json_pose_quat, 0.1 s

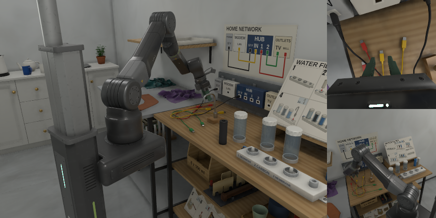R 750 93 878, 32 -17 -93, -46 -89 1, 33. Base. Camera -503 -806 1344, 66 68 -33, 71 -71 -3
{"arm": {"position": [0.750, 0.093, 0.878], "rotation": [0.046, 0.955, -0.233, 0.179], "gripper": 0.033}, "base": [0.000, 0.000, 0.000]}

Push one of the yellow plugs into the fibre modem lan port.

{"arm": {"position": [0.751, 0.092, 0.843], "rotation": [0.044, 0.956, -0.231, 0.177]}}
